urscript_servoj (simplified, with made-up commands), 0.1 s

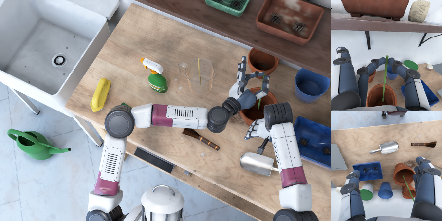R joints 151 17 49 71 -37 -92 -54, 573 -148 1217, 0 0 -100, 0 100 0, 126, tips 0 -75 145, 23 74 147, 0 74 147, -23 74 147. L joints 133 15 70 89 38 48 4, 748 -40 1285, 95 -29 -14, -29 -96 1, 2, tips 0 11 145, 23 -91 138, 0 -9 147, -23 -97 134. Torso joints 180. Camera 43 -209 2716, 29 27 -92, 47 -87 -10
right: servoj([2.6402, 0.2933, 0.8484, 1.2421, -0.6514, -1.6017, -0.9438])
right: rq_move(0)
right: set_thumb([0.000, -0.075, 0.145])
right: set_index([0.023, 0.074, 0.147])
right: set_middle([0.000, 0.074, 0.147])
right: set_ring([-0.023, 0.074, 0.147])
left: servoj([2.3185, 0.2674, 1.2226, 1.5544, 0.6561, 0.8423, 0.0658])
left: rq_move(251)
left: set_thumb([0.000, 0.011, 0.145])
left: set_index([0.023, -0.091, 0.138])
left: set_middle([0.000, -0.009, 0.147])
left: set_ring([-0.023, -0.097, 0.134])
set_torso([0.180])

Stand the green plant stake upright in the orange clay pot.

left: servoj([2.2550, 0.2717, 1.1991, 1.6039, 0.5343, 0.8773, 0.1486])
left: rq_move(255)
left: set_thumb([0.000, 0.006, 0.144])
left: set_index([0.023, -0.096, 0.134])
left: set_middle([0.000, -0.002, 0.145])
